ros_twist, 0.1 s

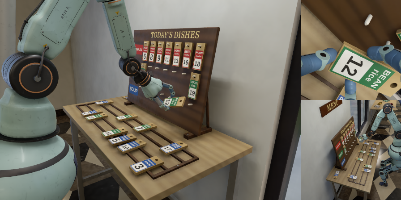R 490 31 917, 71 -7 -70, 20 -94 29, 48, tips 0 -29 145, 29 17 146, -29 16 146. Base. Camera -85 -668 1201, 54 79 -29, 82 -57 1

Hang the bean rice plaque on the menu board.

twist: {linear: {x: 0.040, y: 0.191, z: 0.068}, angular: {x: -1.10, y: -0.53, z: 1.03}}
gripper: {position: 0.033}
thumb: {thumb_x: 0.000, thumb_y: 0.000, thumb_z: 0.000}
index: {index_x: 0.000, index_y: 0.000, index_z: 0.000}
middle: {middle_x: 0.000, middle_y: 0.000, middle_z: 0.000}
cmd_vel: {linear: {x: 0.000, y: 0.000}, angular: {z: 0.00}}
